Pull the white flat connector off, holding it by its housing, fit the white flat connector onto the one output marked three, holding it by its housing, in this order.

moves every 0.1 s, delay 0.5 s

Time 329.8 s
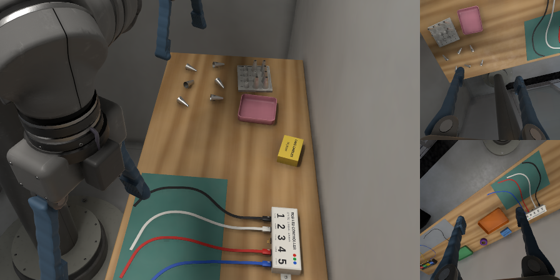C545 R470605314500600500551500586124e462569392 L487619439500600500449499414124e470554521

hold
Re500505498
Re499512495
Re498517493
Re498519492
R503504504497494499460
R510511512493485496460
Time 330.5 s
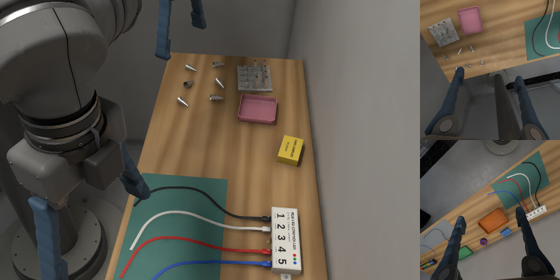C545 R470605314500600500551500586124e462569392 L487619439500600500449499414124e470554521

R520521523485470494460
R529531534476454493460
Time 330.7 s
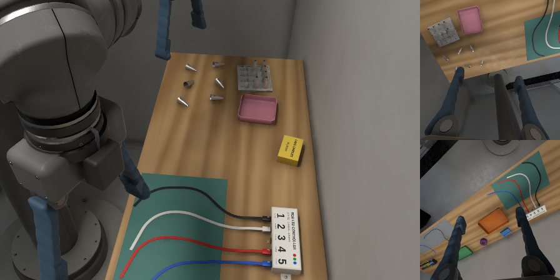C545 R470605314500600500551500586124e462570391 L487619439500600500449500414124e470554521

R533537539471444494460
R534536540470443497460
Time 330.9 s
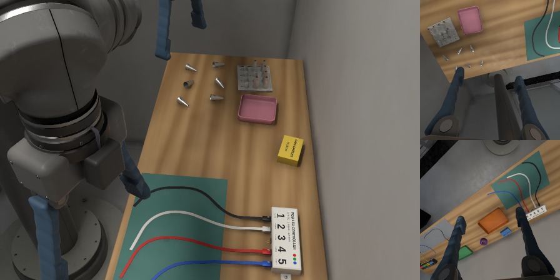C545 R470605314500600500551500586124e462573390 L487619439500600500449500414124e470554521

R533534536470445499460e436596517
R532533534470446502460e428593495
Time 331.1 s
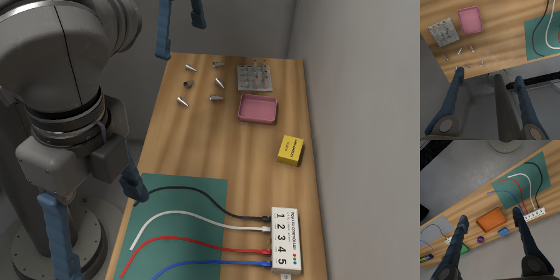C545 R471607316503600495542503591098e461578392 L487619439500600500449500414124e470554521

R532534534469445505460e422585480
R532536535468443508468
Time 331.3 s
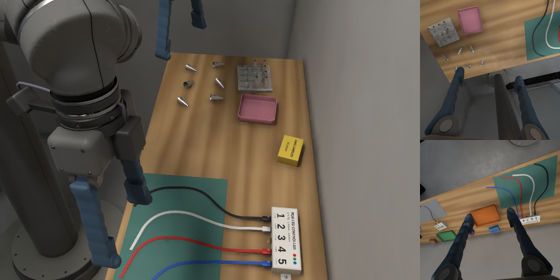C545 R476612321509598482517516597084e458589399 L487619439500600500449500414124e470554521

R534537536466441509500
R534538534465441510500
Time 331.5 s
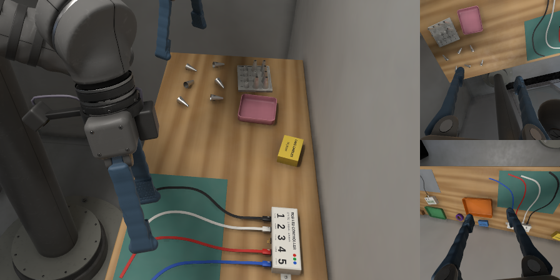C545 R482618328519593470486533593073e450606407 L487619439500600500449500414124e470554521

R535537531465442509500
R534536528466443508500
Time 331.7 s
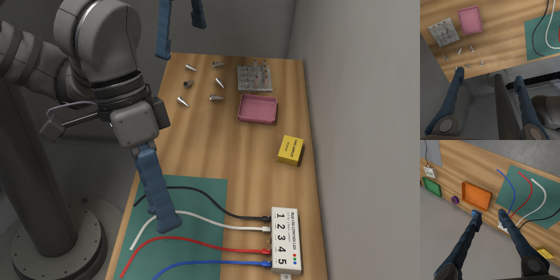C545 R487623333528588461460548578036e439622408 L487619439500600500449500414124e470554521

R533535525467445507500
R531534522467447505500
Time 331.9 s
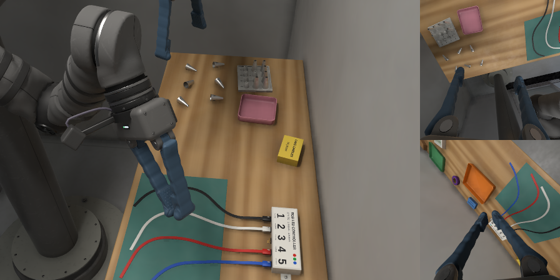C545 R492629339537581455436557551010e426635404 L487619439500600500449499414124e470554521

R530533519468450502500
R529531515469453498500
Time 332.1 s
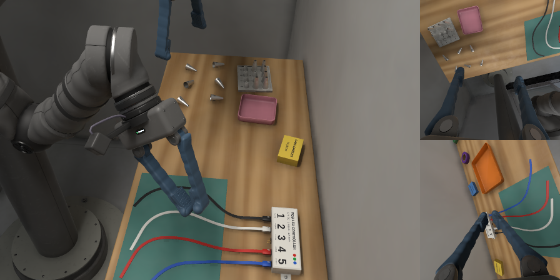C545 R497635344548575453421559514010e414643399 L487619439500600500449499414124e470554521

R529530511469456495500e462498444
R525524508473463492500e470487425
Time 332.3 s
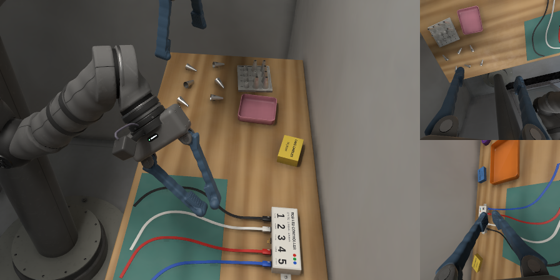C545 R503641349558569457419554477010e404648393 L487619439500600500449499414124e470554521

R519518503478473492500e480474410
R513514500484481493500e489467412
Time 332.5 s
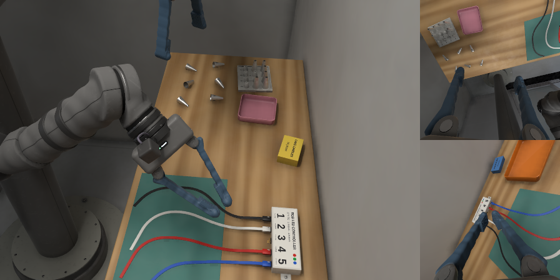C545 R508647353568563463429544445010e396651386 L487619439500600500449499414124e470554521

R510512498487485494500e496467429
R510511497488486494500e498475452
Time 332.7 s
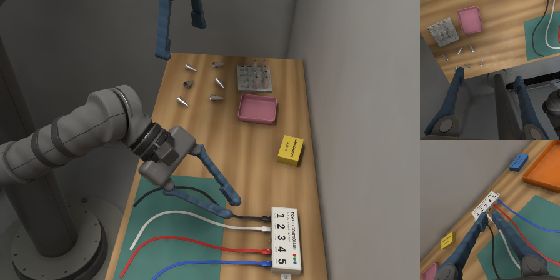C545 R513652356577557472447532421010e389652379 L487619439500600500449499414124e470554521

R510509496488488494500e500482469
R508506496490491494500e500488481
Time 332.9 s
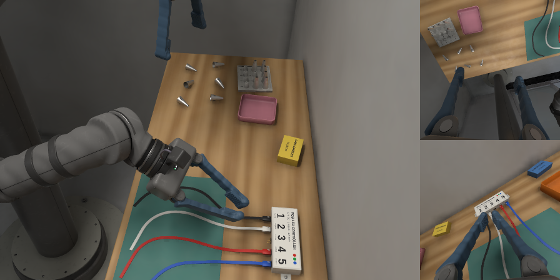C545 R517656358584550480466520408010e384651369 L487619439500600500449499414124e470554521

R505503497493494496500e500493489
Re500496494
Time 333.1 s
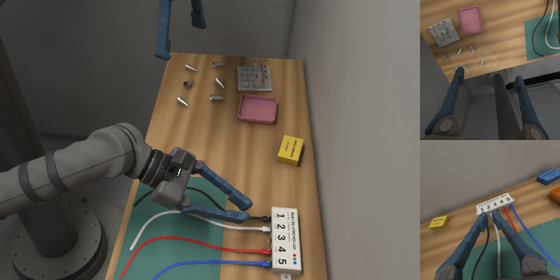C545 R519659359588546484476513404010e382646354 L487619439500600500449499414124e470554521

hold
R501500500500500500500
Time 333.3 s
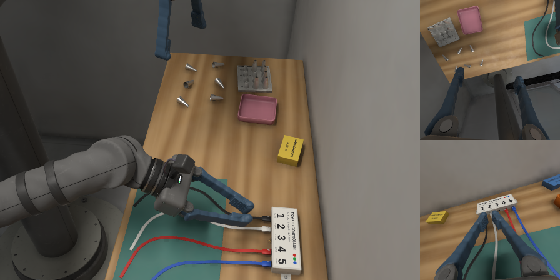C545 R520661359590542488484507402010e381642345 L487619439500600500449500414124e470554521

hold
hold
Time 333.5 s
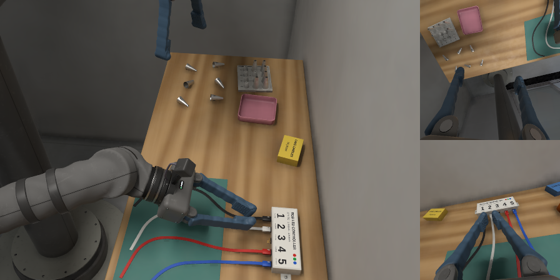C545 R522662358592538490489502401010e381639342 L487619439500600500449500414124e470554521

hold
hold
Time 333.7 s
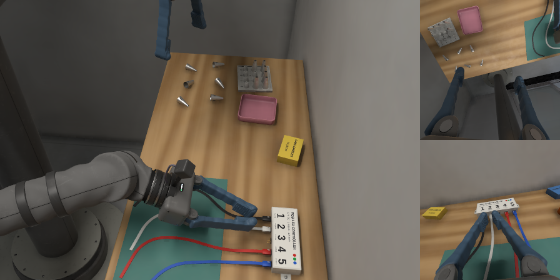C545 R522662358592537491491500400010e381639341 L487619439500600500449500414124e470554521

hold
hold
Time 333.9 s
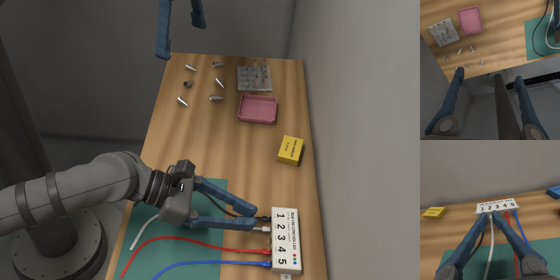C545 R522662358592537491491500400010e381639340 L487619439500600500449500414124e470554521

hold
R508504499e508497497
R515509498e516495496
R517512497e518494496
R514512498e514495497
R509509499e510496497
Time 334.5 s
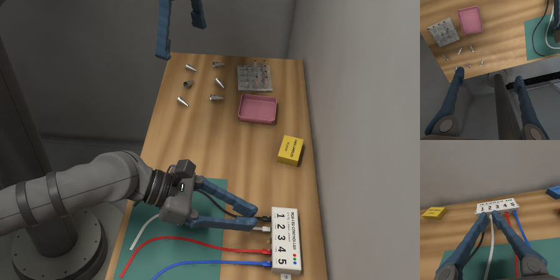C545 R522662358592537491491500400010e382639341 L487619439500600500449500414124e470554521

R505507499e507496497
R503504499e505497497
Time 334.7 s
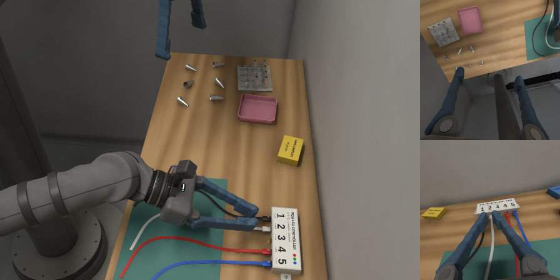C545 R523663358592537491491500400010e382638341 L487619439500600500449500414124e470554521

R502502499
hold
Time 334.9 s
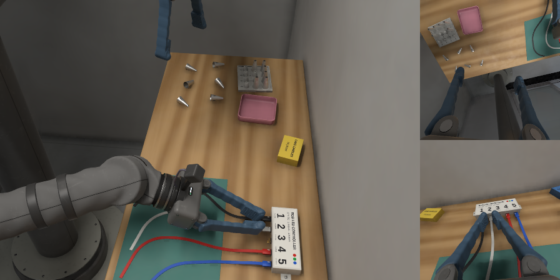C545 R526665358592537491490500400010e385638340 L487619439500600500449500414124e470554521

R501501500
hold
